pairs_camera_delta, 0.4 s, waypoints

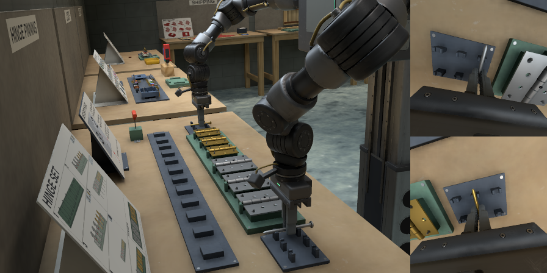R -16 -56 1755, 5 95 31, -23 -29 93, 5. L 186 200 934, 6 95 31, -23 -29 93, 7. Base. Camera 514, -6 -95 -31

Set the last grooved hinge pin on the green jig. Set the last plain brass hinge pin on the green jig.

R: position x=+8 y=-29 z=-25 rotation rx=+0.1 ry=+0.3 rz=-0.4 grip=-5 | L: position x=+0 y=-46 z=+27 rotation rx=-0.4 ry=-0.1 rz=+0.0 grip=-7 | base forward=+0 left=+0 turn_left=+0.0
